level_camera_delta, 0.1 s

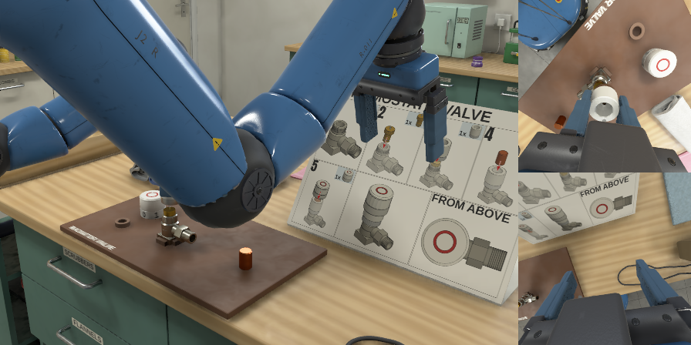R 194 235 744, 19 96 20, 69 2 -73, 94. L -152 384 943, 0 100 0, 7 0 100, 41. Camera 503, 0 36 93, 100 -1 0

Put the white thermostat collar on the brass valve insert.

R500500500 L497499492500455500461
